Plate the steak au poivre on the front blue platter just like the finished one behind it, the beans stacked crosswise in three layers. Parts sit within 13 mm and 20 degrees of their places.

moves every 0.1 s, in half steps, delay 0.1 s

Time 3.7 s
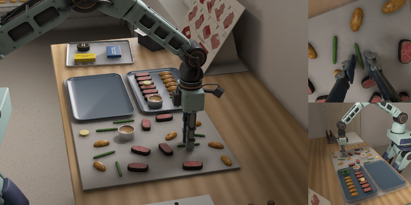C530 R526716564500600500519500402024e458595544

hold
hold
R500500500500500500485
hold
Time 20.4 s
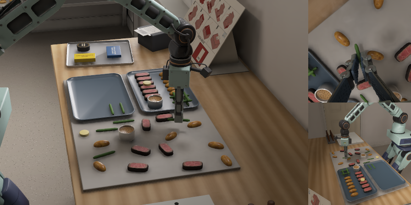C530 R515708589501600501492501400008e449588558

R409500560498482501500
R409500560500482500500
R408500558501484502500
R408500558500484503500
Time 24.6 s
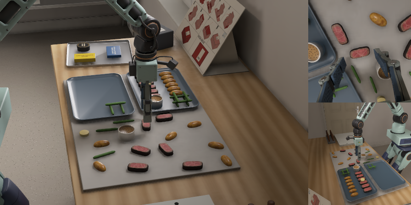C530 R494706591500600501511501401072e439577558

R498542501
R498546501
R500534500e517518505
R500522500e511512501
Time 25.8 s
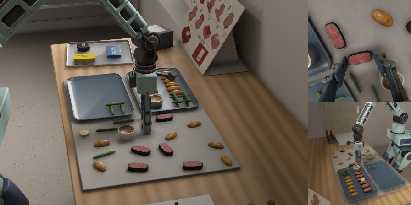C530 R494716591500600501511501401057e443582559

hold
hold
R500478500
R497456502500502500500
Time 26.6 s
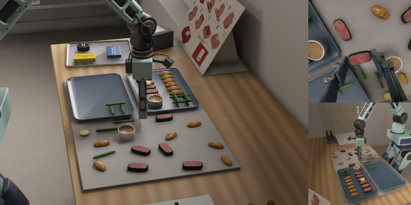C530 R487704599500600500494500400057e435575561

R444498568500538500500
R446500566500538500500
R444500565500536500500
R444498565500536500500
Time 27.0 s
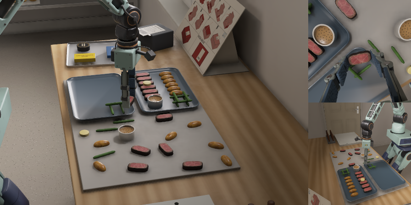C530 R476704612500600500470500405055e427574571

R446500566500536500500
R444500568501536502500
R446500566501536502500
R446500566500538500500
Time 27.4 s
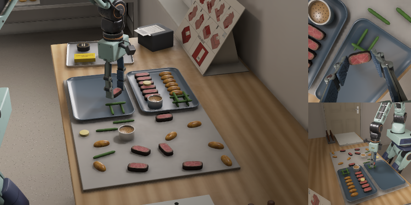C530 R465704626500600500445500416055e420575579

R443500566500538500500
R443500566500538500500
R446500566500538500500
R446500566503536500500
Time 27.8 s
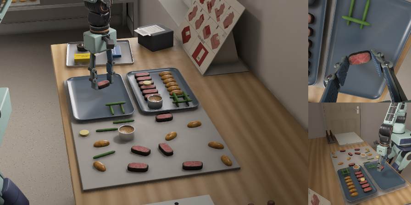C530 R451704642500600500421500438055e411578588

R444500565503536500500
R444500565500536500500
R444506565500536500500
R447512562500536500500
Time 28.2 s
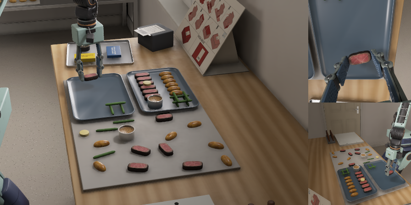C530 R441704655500600500409500458055e403582596

R457522549500532500500
R471528534502524499500
R488518517503514500500
hold
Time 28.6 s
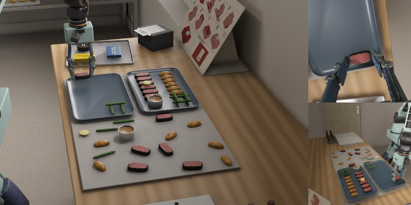C530 R434709663500600500403500477055e398587601

hold
hold
R502512499
R503524498
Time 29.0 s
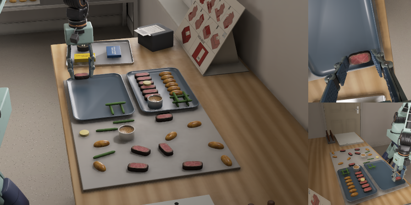C530 R434710663500600500403500476055e399588601

R503526498
R502518499
R499510498
R499508498500500500511
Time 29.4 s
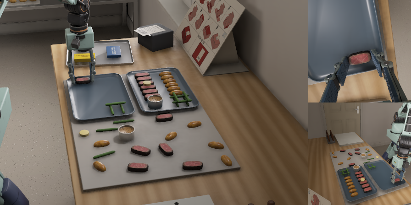C530 R434714662500600500403500476055e400590603

R500504500
hold
hold
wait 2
R500478500500498500500
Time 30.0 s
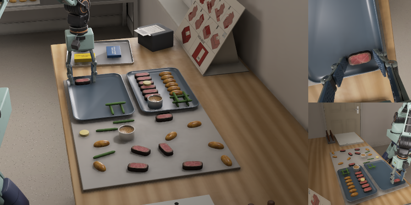C530 R434714662500600500403500476066e400590603

R502460496500494500500
R508456475500482500500
R517466453499470498460
R522478441499466498460
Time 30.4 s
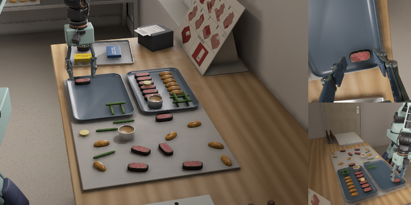C530 R436707659500600500406500467066e400583597

R524488434498464501460
R526496433498462501467
R528498432498462501500
R525500432500462500500
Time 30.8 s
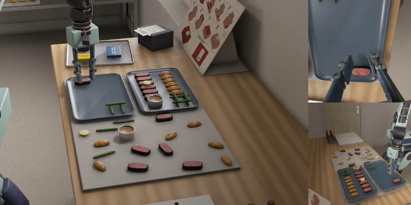C530 R442705643500600500421500439023e405576589

R526500430500464500500
R526500430498464501500
R526500430497462500500
R526500433499462498500
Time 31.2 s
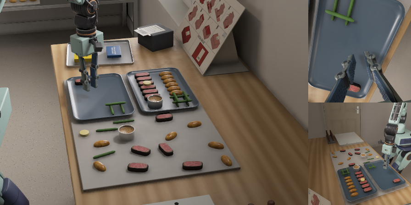C530 R447705627500600500441500419023e410571580

R525500432500464500500
R526500430500464500500
R526500430498462501500
R525500432498462501500
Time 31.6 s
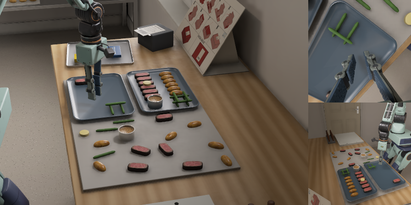C530 R453705612500600500466500406023e415567571

R526500430500462500500
R526500430499462498500
R525500432497462500500
R526500430498462501500
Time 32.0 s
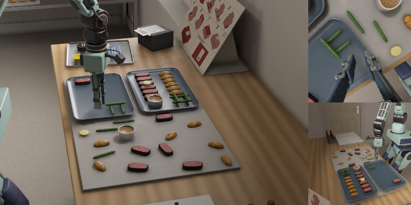C530 R457705599500600500490500400023e419565562

R526502433500464500500
R522504444500470500500
R516504456500476500500
R510502474500486500500
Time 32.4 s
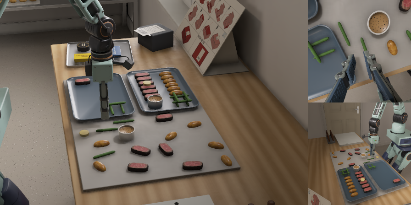C530 R463705585500600500517501402023e423564554

hold
hold
hold
R498528501
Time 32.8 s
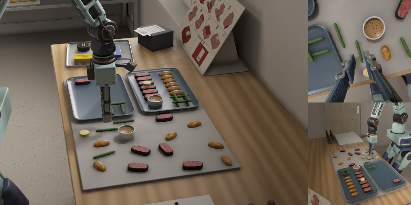C530 R463705584500600500519500402023e423564553

R497552502499500498500
R498554501
R499536498
R499520498500500500500
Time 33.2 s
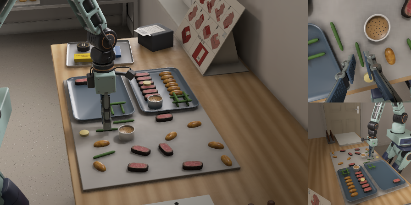C530 R463715584500600500519500402023e429569558

R500512500
hold
hold
R500502500500500500485
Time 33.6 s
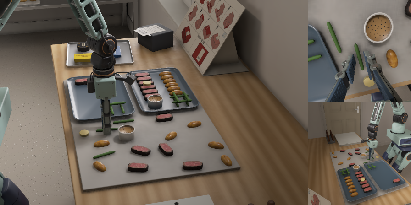C530 R463717584500600500520500402023e430570559

hold
hold
hold
hold
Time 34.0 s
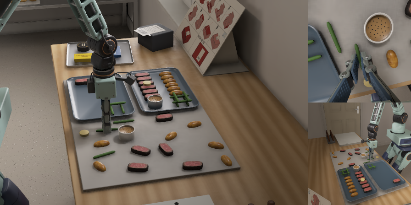C530 R463717584500600500520500402009e430570559

hold
R500482500
R500462503
R502450512
R506448526500498500500
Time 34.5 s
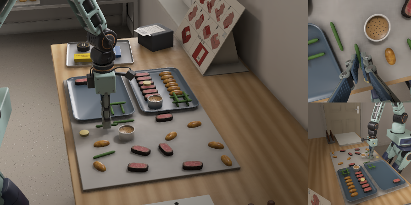C530 R463710585500600500520500402008e425566556

R514464556
R520484579500496500500
R521500588498496501500e522528537
R522506585500496500500
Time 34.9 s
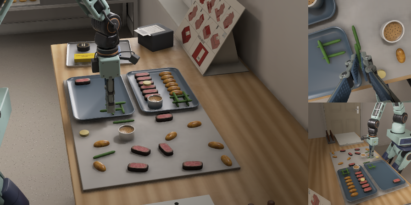C530 R467705602500600499522499403008e426568561

R517514569
R512518550500498500500
R506512526
R502504506
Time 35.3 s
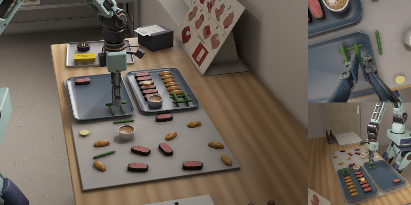C530 R469708611500600499524499403008e429574568

hold
hold
R502510499503500500500
R502520499
